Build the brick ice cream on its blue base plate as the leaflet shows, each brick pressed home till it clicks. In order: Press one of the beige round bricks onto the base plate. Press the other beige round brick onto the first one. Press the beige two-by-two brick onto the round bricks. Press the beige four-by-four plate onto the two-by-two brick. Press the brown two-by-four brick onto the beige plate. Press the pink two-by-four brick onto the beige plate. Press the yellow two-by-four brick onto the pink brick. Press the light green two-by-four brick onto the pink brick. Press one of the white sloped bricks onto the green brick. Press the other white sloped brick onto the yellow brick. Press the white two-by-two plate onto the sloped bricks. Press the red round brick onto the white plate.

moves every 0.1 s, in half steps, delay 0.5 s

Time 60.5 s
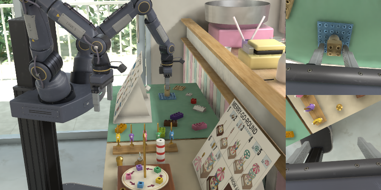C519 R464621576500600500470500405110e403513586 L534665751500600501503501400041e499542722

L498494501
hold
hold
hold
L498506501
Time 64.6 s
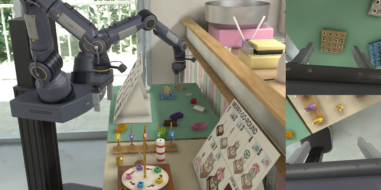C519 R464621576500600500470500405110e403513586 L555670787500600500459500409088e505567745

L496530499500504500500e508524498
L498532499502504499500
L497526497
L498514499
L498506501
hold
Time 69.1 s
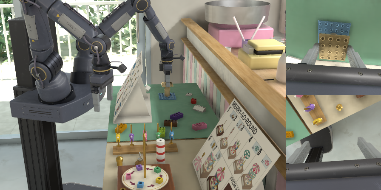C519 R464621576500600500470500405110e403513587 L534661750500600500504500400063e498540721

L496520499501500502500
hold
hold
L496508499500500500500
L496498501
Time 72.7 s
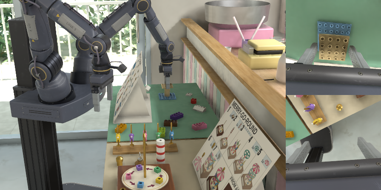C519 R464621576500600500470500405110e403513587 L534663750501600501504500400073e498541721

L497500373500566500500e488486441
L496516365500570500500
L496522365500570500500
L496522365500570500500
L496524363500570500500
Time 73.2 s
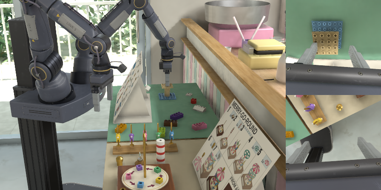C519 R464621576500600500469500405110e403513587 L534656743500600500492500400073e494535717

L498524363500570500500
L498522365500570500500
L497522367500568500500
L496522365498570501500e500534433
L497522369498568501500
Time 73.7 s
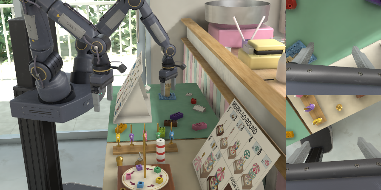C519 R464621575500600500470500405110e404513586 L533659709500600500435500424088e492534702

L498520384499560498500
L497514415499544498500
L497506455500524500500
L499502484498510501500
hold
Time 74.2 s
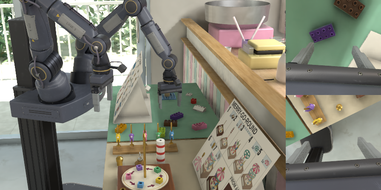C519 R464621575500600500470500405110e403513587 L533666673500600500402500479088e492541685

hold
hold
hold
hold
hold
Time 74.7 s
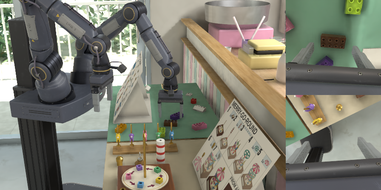C519 R464621575500600500470500405110e403513587 L532669654500600501401500513088e492547676

L499498504
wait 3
L499510502
L501522502
L501532502500502500500
L500534500500502500460
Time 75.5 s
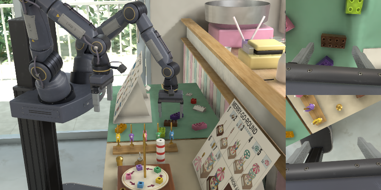C519 R464621575500600500470500405110e403513586 L533669654500600500401500512088e492547677

L498528501500500500460
L499516502499500498460
L499506502499500498460
L499500502500500500460
L499498502500500500490
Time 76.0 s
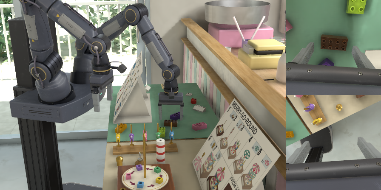C519 R464621575500600500470500405110e403513586 L533673654500600500401500513088e494550676

L499498502500500500490
L498498501500500500490
hold
hold
hold
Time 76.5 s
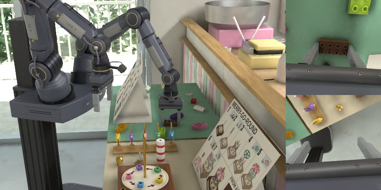C519 R464621575500600500470500405110e403513587 L533677654500600500401500513062e495553675

hold
L499494502
L499488502
L499474504
L499460511500496500500
L501452537500482500500
L502448568500464500500
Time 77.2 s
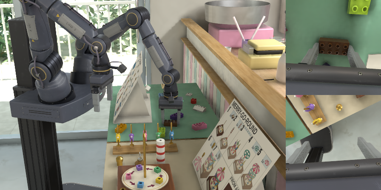C519 R464621575500600500470500405110e403513586 L533677654500600500401500513062e495553675

L503448604500446500500e486448550
L503450625500436500500e486450557
L502450637500430500500e486452563
L503452639500430500500e486458565
L502458637500430500500e490470562
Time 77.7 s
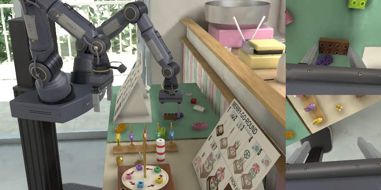C519 R464621575500600500470500405110e403513587 L533669659500600500400500504062e493547678

L503468639500428500500e495480558
L503482639500428500500e504492555
L504496637500430500500e514504552
L504504637500430500500
L504508635500432500500
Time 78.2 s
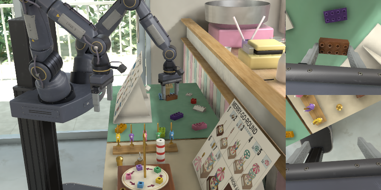C519 R464621575500600500470500405110e404513586 L534656692501600500415501448062e489534694

L505510630500434500500
L502510616500440500500
L502508587502456499500
L500504548502476499500
L500500521
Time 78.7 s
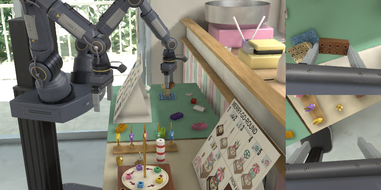C519 R464621575500600500470500405110e404513586 L535654728500600500464500407062e491532709

L497498505500496500500
hold
hold
hold
hold
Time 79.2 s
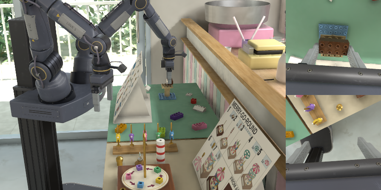C519 R464621576500600500469500405110e403513586 L536656751500600500504500400062e495537720

hold
L499498498
hold
L498498499
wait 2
L498504501501500502500
L498508501
L498512501
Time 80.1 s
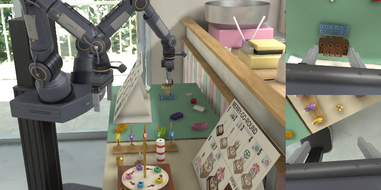C519 R464621576500600500470500405110e404513586 L536656751500600500504500400062e496537720

L498512501
L498512499
L499510498
L498512499
L496516499e511514495
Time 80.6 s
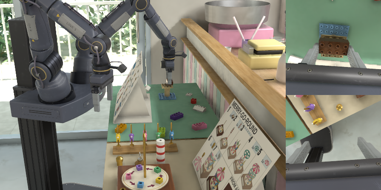C519 R464621576500600500470500405110e404513586 L536657751499600500504500400062e496538720

L495522497501500502500e513518494
L493526498e514518498
L493530498e513518500
hold
L491532499
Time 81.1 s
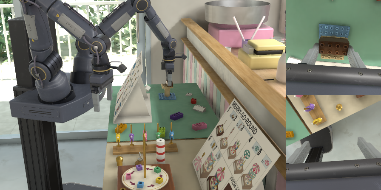C519 R463621575500600500470500405110e404513586 L536659751500600501504501400062e497540720

hold
hold
L495514497499500502500
L496498499498500501500
L498494499
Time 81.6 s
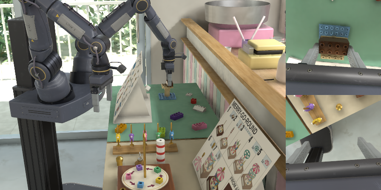C519 R463622575500600500469500405110e404513586 L536659751500600501504501400062e498540719

L500494500
L500500500
L498506501
L498510501
L498510499
hold
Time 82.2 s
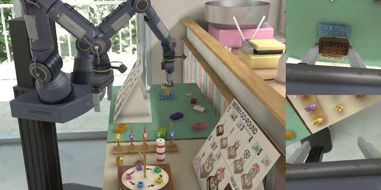C519 R464621576500600500469500405110e404514586 L536659751500600500504500400062e497539719

hold
L496516499
L494522500
L494524500
L493524498
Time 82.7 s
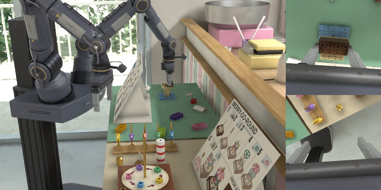C519 R463621575500600500470500405110e404513586 L537659751500600501505500400062e498540720

L493526498
L493526498499502502500
hold
hold
L496512499
L498502499500500500510
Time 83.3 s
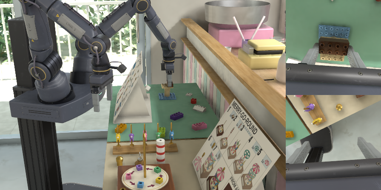C519 R463621575500600500470500405110e404513586 L537660751501600501504501400062e498540720

L498500499
hold
hold
L498498501
hold
hold
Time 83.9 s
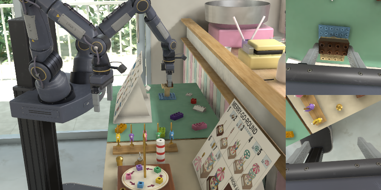C519 R464621575500600500469500405110e404513586 L536660751500600501504501400062e498540720

hold
L498484501
L499470498498500501500
L500454487498504501500
L504450472500510500515
L515464439500520500500e485480459
L523486405500528500500
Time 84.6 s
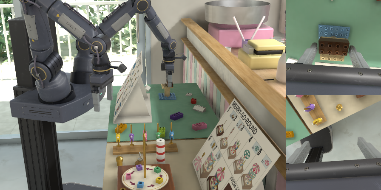C519 R464621576500600500470500405110e403513587 L536660751500600501504501400073e498540720

L531498384500536500500
L531500377500538500500
L533498375500540500500
L533500375500540500500
L531506377500538500500
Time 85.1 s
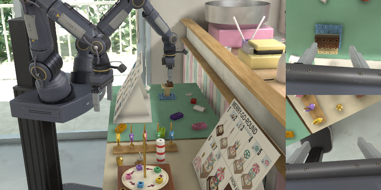C519 R464621576500600500470500405110e404513586 L538650744500600500497500400076e493534716

L533512375500538500500e508530437
L533522375500538500500e514542437
L531532377499538498500e517550440
L531540375498540499500e520560444
L533540375498540501500
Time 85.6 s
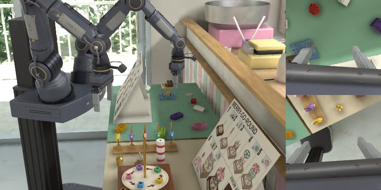C519 R464621575500600500470500405110e404513586 L547650713500600500463500407088e493536700

L533540377500540500500
L532538379499538498500
L531538384499536498500
L528534393498534499500
L519524425498524499500
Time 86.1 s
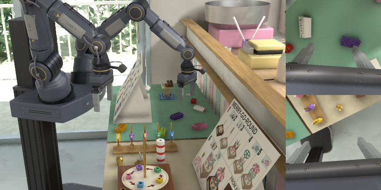C519 R464621575500600500470500405110e403513587 L556657679500600500433500425088e496547685

L510512459499514498500
L505504484
hold
hold
hold
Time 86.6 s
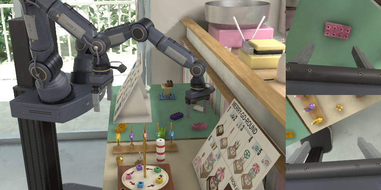C519 R464621575500600500470500405110e403513587 L564667648500600500412500453088e501569672

hold
hold
L499498504
hold
L499498504
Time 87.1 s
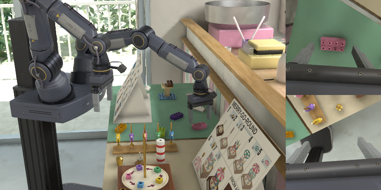C519 R464621575500600500470500405110e403513587 L566669642501600500409501458088e501575670

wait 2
L499508502
L499520502
L499532502
L499532502500500500460
L499526502500500500460
L498514501498500501460
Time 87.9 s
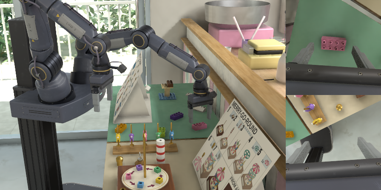C519 R464621575500600500470500405110e403513587 L566669642501600500409501458088e501575670

L498506501
L498502501500500500460
L499500502500500500460
L497500503500500500490
L497500503500500500490
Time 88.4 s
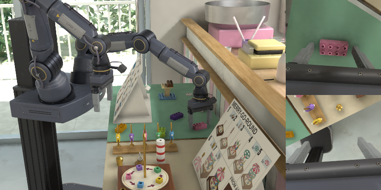C519 R464621575500600500470500405110e403513587 L566676643500600501409501458088e503580670

L499500502500500500490
hold
hold
hold
hold
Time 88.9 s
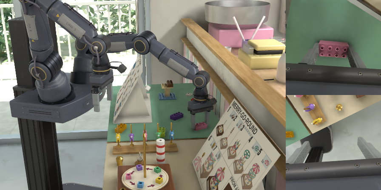C519 R464621575500600500470500405110e403513587 L566677642500600500409500458062e503581671

hold
L497496503
L495490510500498500500
L486476536500488500500
L477462568500478500500
L466454600500470500500e485402527
L458454622500462500500
L455454633500458500500
L452454636500458500500
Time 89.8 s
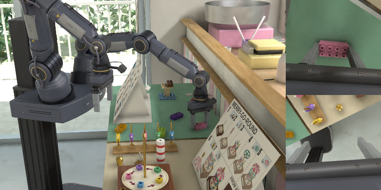C519 R464621575500600500470500405110e403513587 L566677643500600500409500458062e503580671

L453456634501460502500
L453456634501460502500
L454454637502458501500e478442557
L455456631501458502500e477450553
L453454634500458500500
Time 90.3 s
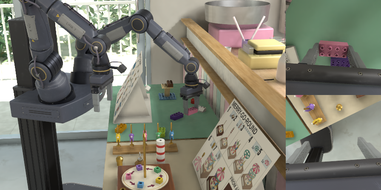C519 R464621575500600500470500405110e403513587 L557666669501600499425500433062e499555680

L453456634500460500500
L455460631501460502500
L455470633501458502500
L458490628500460500500
L461510617502464499500
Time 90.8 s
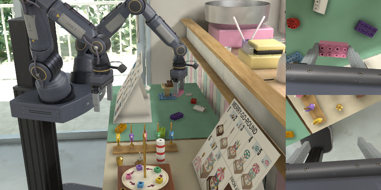C519 R464621575500600500470500405110e403513586 L545654704500600500455500411062e493537696

L471524582502474501500
L482528550500484500500
L491520519500494500500
hold
hold
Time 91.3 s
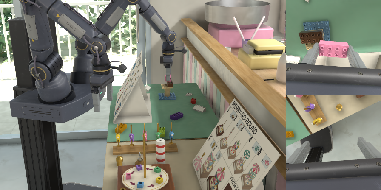C519 R464621576500600500470500405110e404513586 L533647741501600499494499400062e488529717

hold
hold
hold
hold
hold
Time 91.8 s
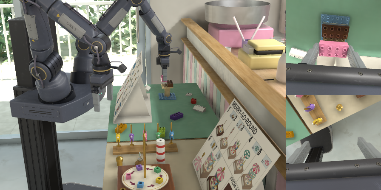C519 R464621576500600500469500405110e404513586 L530651751500600500504500400062e490532720

L498498499
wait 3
L499504498e506506492
L499512498
L500516500
L498518501
L500518500
L500518500
L502514501
